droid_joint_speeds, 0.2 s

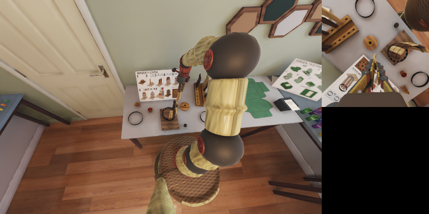R joints 14 5 31 97 0 46 128, 539 -125 250, 1 -1 -100, -63 78 -1, 6. Torso joints 271. Base. Camera 42 173 945, 48 -13 -87, -26 -97 0

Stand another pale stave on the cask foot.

[-0.34, -0.19, 0.06, 0.22, 0.00, -0.09, -0.41, 1.00, 0.000, 0.000, 0.000, 0.00]
